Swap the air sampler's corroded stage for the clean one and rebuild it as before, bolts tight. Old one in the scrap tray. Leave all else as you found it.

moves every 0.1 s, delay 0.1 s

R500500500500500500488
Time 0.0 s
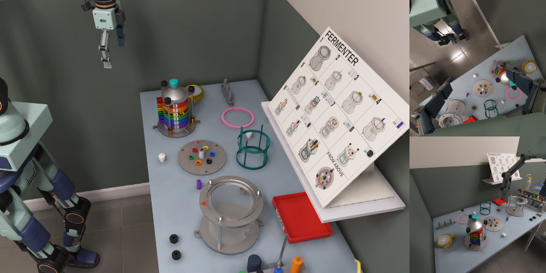C541 R423656538500600500513500599138e348572494

hold
hold
hold
R500500500500500500488
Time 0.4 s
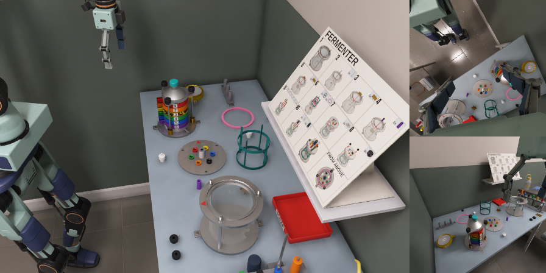C541 R423656538500600500513500599126e348572494

hold
hold
hold
R500500500500500500476
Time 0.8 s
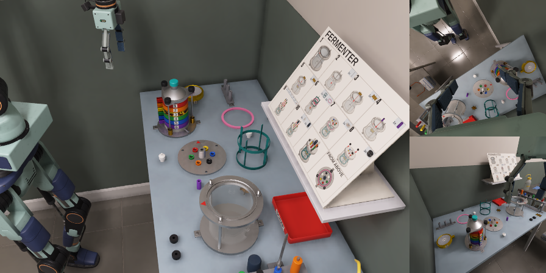C541 R423656538500600500513500599114e348572494

hold
hold
hold
R500500500500500500476
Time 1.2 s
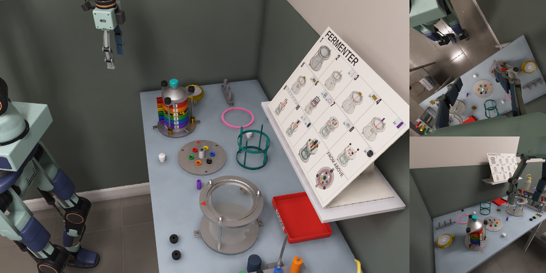C541 R423656538500600500513500599090e348572494

hold
hold
hold
R500500500500500500488
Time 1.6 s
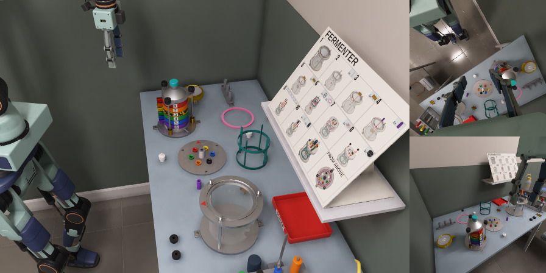C541 R423656538500600500513500599066e348572494

hold
hold
hold
R500500500500500500488
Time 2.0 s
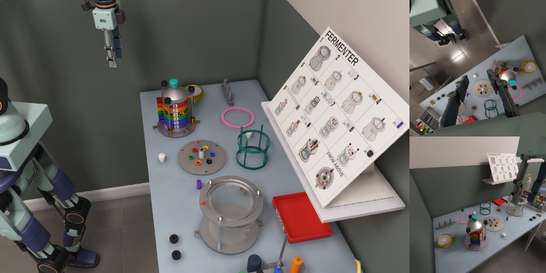C541 R423656538500600500513500599054e348572494

hold
hold
hold
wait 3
B504503503
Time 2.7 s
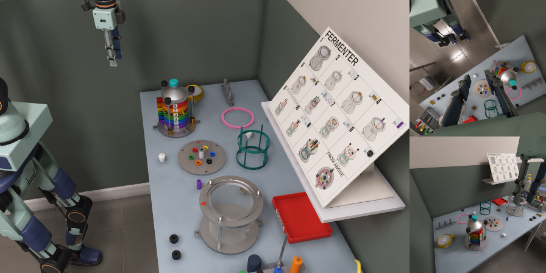C541 R423656538500600500513500599042e348572494

B511509509
B518515515
B524520520
B529525524
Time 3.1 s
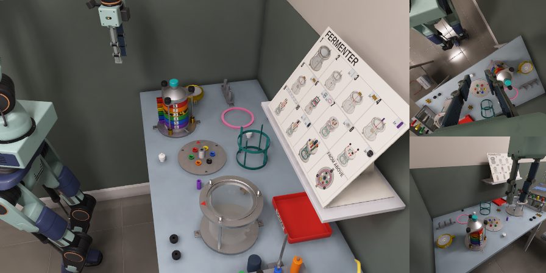C541 R427656545500600500510500600042e352572497

B534530529
B538533532
B541535534
B543537536
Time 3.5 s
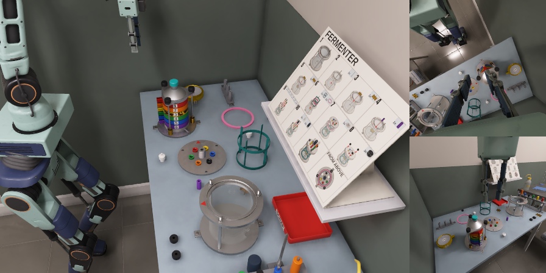C541 R438656565500600500501500600042e367572510

B543538537
B543537536
B541535535
B538533532
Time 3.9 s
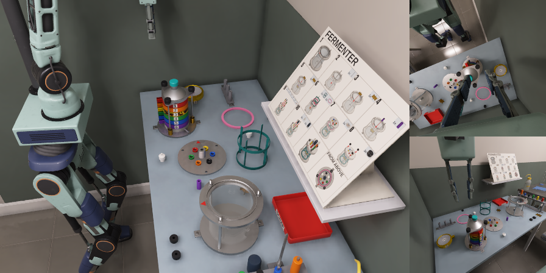C541 R450656591500600500490500599042e385572529

B534530529
B530525525
B524520521
B518515516
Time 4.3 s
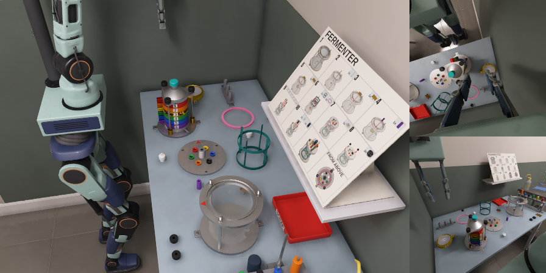C541 R457656612500600500482500598042e398572545

B512510510
hold
hold
hold
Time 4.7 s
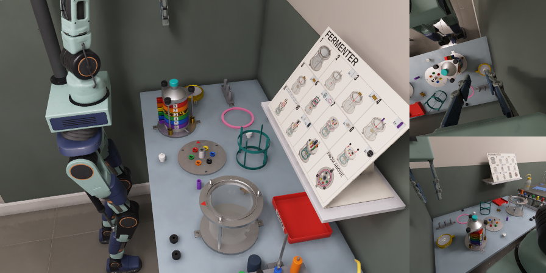C541 R458656618500600500479500598042e402572551

hold
hold
hold
hold
R502503497500505500500
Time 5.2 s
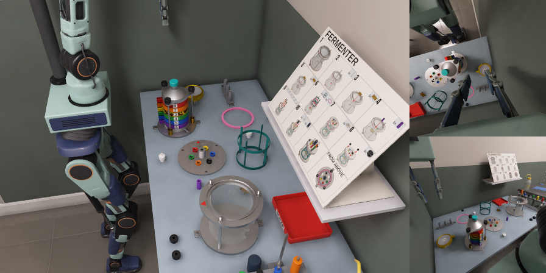C541 R458656618500600500479500598042e402572551

R505507493500511500500
R509513486500521500500
R512519481500531500500
R515524477500539500500
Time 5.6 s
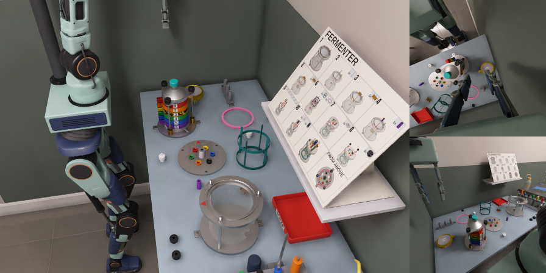C541 R460659615500600500496500600042e402572550

R517526474500543500500
R517527473500545500500
R517527473500544500500
R517527473500545500500
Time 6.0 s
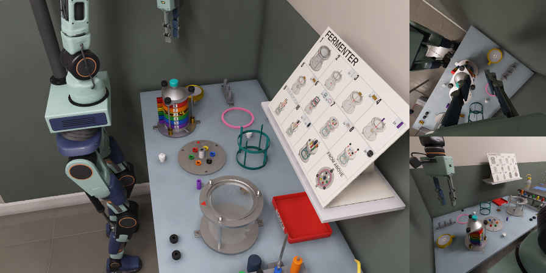C541 R467670604500600500555500583042e404572550

R518527473500545499500
R517526473499544499500
R517527472499544500500
R518527473500544500500
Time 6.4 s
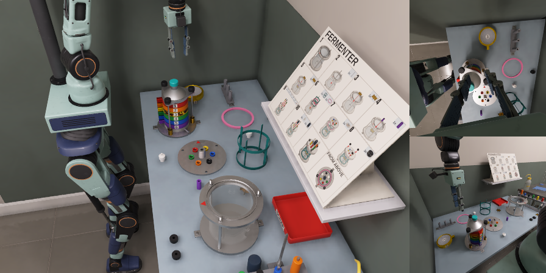C541 R475682592500600500595500530042e408573550

R517526474500544499500
R515524476499541499500
R513521479499535500500
R510515485500525500500
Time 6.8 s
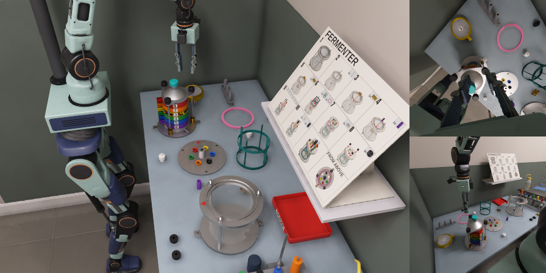C541 R482693581500600500594500466042e414575553

R506509490500516499500
R503504496500507499500
R501501499
hold
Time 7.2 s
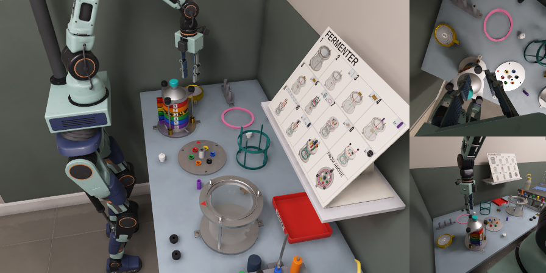C541 R485698576500600500582500442042e418576554

hold
hold
hold
R501508500
R501516500
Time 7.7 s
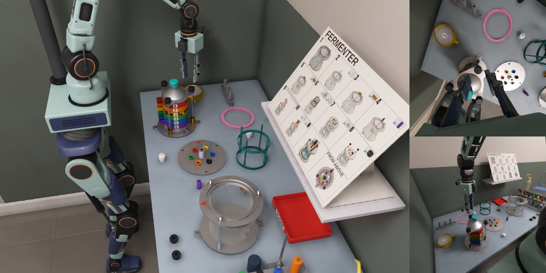C541 R485698576500600500582500442042e418576554

R502523501
R502525501
R502522501
R501516500500500500460
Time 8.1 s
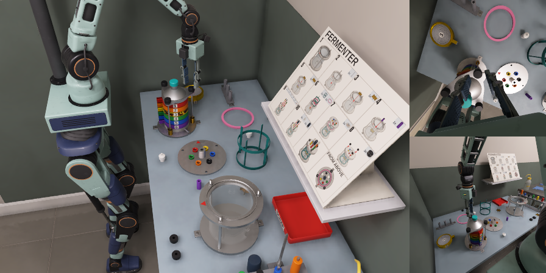C541 R486707576500600500582500442042e423579557

R500508500500500500460
R499503500500500500460
R500500500
hold
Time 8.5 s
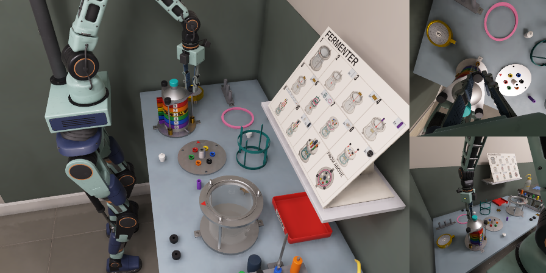C541 R486712577500600500582500442026e426580558

hold
hold
hold
R500500500500476499500
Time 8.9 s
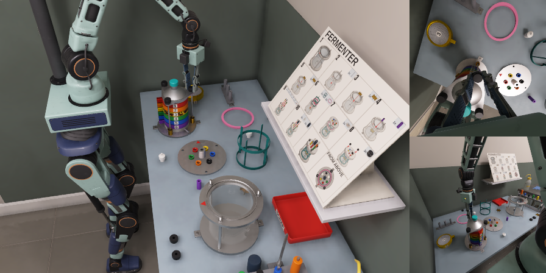C541 R486712577499600500582501442025e426580558

R500500500500452499500
R501500499500442500500
R501500499500441500500
R501500499500441500500
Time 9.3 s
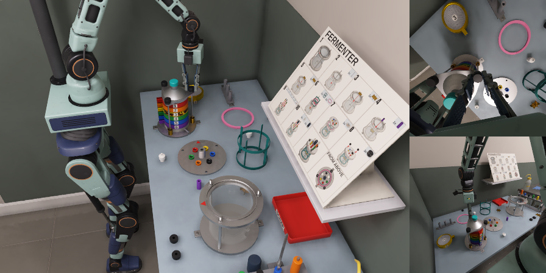C541 R486712577500600500600500495025e427580556

R501500499500441500500
R501500499500441500500
R501500499500440500500
R501500499500441500500
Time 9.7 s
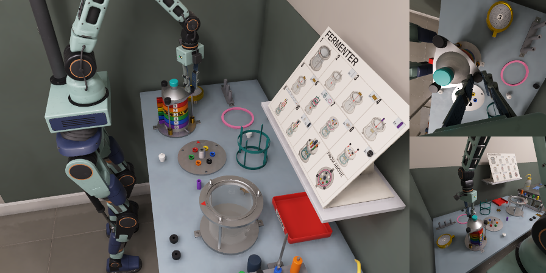C541 R486711577500600500566500575025e428580551

R501500499500441500500
R501500500500441500500
R501500500500440501500
R501500500500441501500
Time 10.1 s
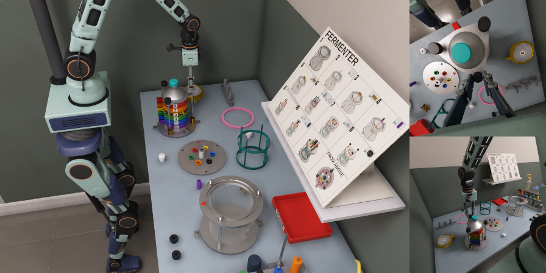C541 R486711576500600500483500599025e430580547

R501500500500441500500
R501500500500441500500e506503485
R501500500500440500500
R501501500500440500500
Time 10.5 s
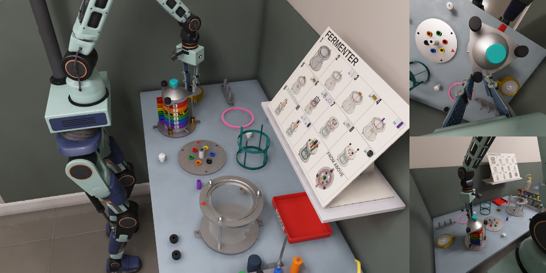C541 R486711576500600500413500549025e432581541

R501501500500440501500
R501501500500440501500
R500501500500441501500
R500501500500440501500
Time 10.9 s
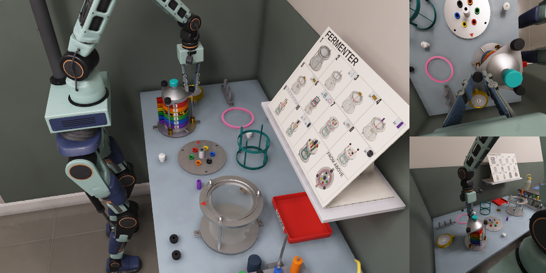C541 R486711576500600500407500463025e435583535

R500501500500441501500
R500501500500442501500e512510479
R500501500500446501500
R500501499500467501500
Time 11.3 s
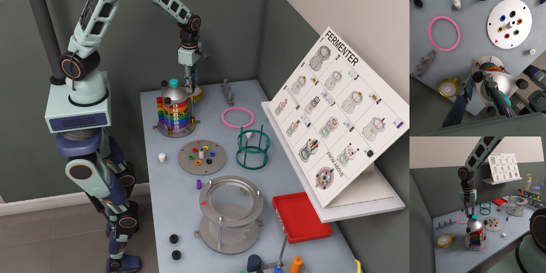C541 R486711577501600500470501404025e438585527

R500501499499489501500
hold
hold
R500501500499502500510
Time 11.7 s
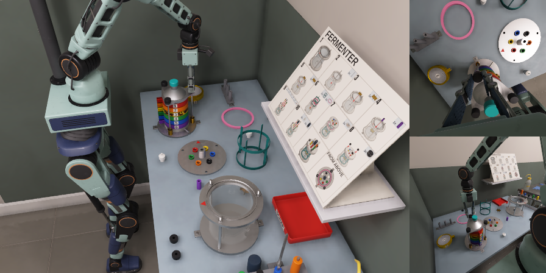C541 R486711577500600500500500400025e440587524

R500501499500507500500
R500501499500524500500
R500501500499543500500
R500501500499555500500
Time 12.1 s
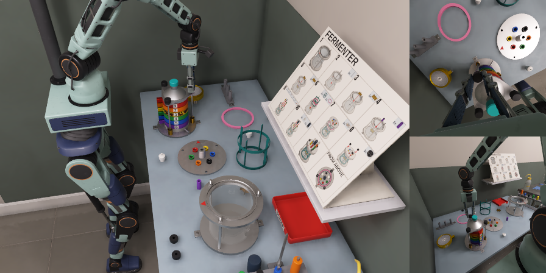C541 R486711577500600501484501401025e439586526

R500501500499559500500
R500500500499560500500
R500499500500559500500
R500499500500559499500
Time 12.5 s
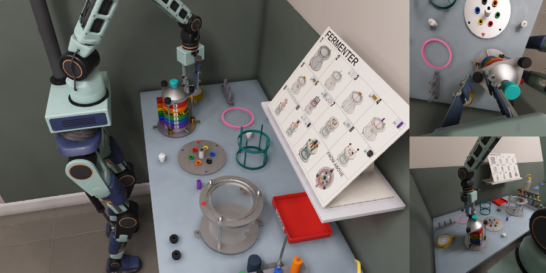C541 R486711576500600500415500447036e436583534

R500500500499559500500
R500500501500559500500
R501500500500559499500
R500500500500560499500
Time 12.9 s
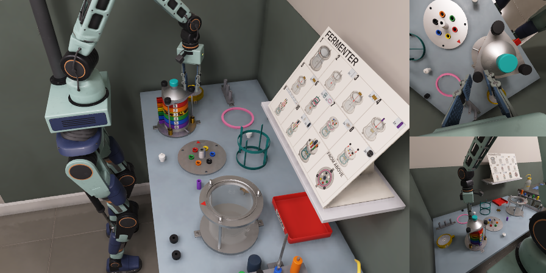C541 R486711577500600500405500533036e433581540

R499500500500559500500
R500500500500559500500
R501499500500559500500
R500499500500559500500
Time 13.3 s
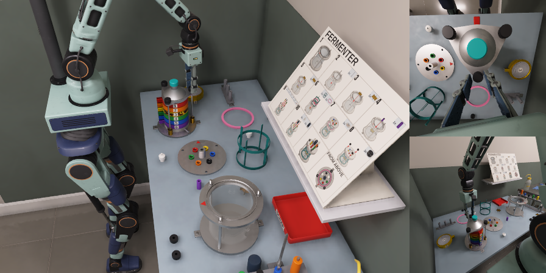C541 R486711576500600500467500594036e430580546

R500500500500560500500
R500500500500560500500
R500500500500558500500
R500500500500558500500
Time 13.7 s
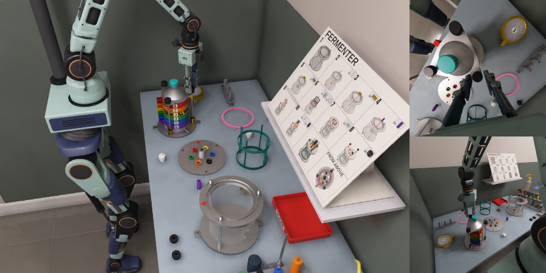C541 R486711576500600500553500585036e428580551

R500500500499560500500
R500500500499559500500e497500508
R500500500500560499500
R500500500500558499500
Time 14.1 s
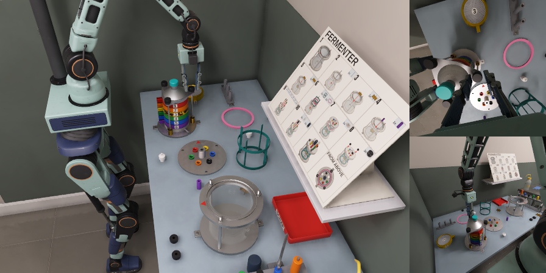C541 R486711577500600500599500513036e427580555

R500500501500552500464
R500501500500532500500
R500500499500509500500
R500500499500480500500
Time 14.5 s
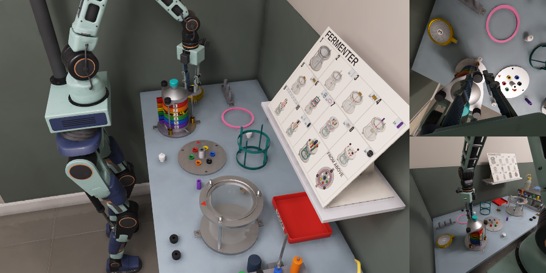C541 R486711577500600500583500445028e425580559

R500500499500455500500
R500500499500444500500
R500500499500440500500
R501500499500440500500
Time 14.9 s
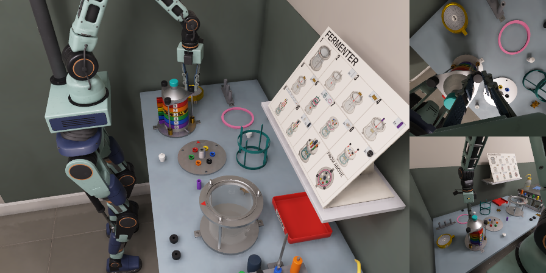C541 R486711577500600500600500494025e426580556

R501500499500439500500
R501500499500439500500
R502500499500440500500
R502500499500440500500
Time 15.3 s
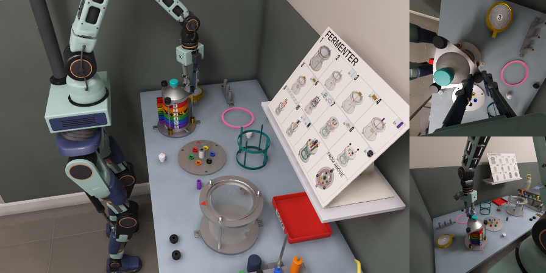C541 R486711577500600500567500575025e428580552

R502500499500440500500
R502500499500441500500
R502500500500439500500e507502486
R502500500500439500500
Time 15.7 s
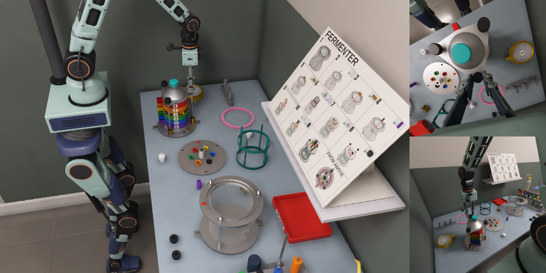C541 R486711576500600500484500599025e429580547

R502500500500440500500
R502500500500440500500
R502500501500440500500
R501500501500440500500
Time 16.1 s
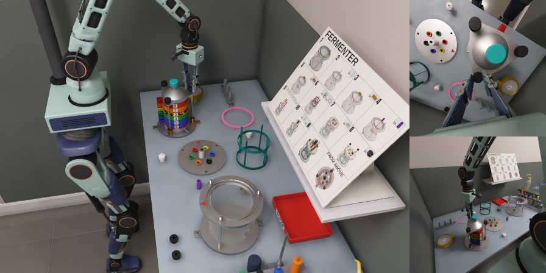C541 R486711576500600500413500549025e432581541

R501500501500440500500
R501501501500440501500
R500501501500441501500e510507482
R500501501500441501500
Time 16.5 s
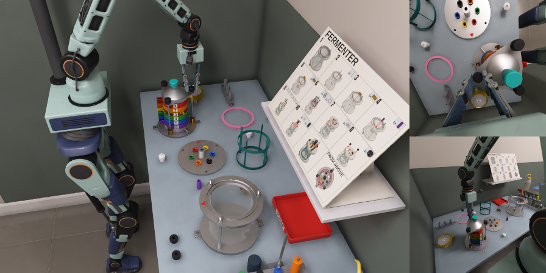C541 R486711576500600500407500463025e434582536

R500501501500440501500
R500501500500442501500
R499501500500446501500
R499501500500466501500
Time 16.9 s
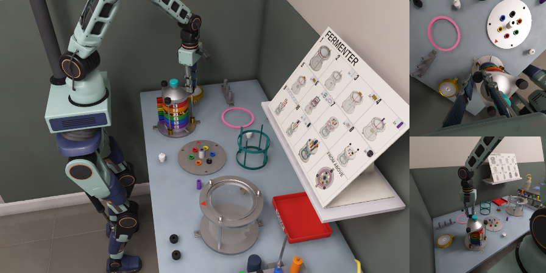C541 R486711576500600500470500405025e438585528

hold
hold
hold
R499501500500501500510
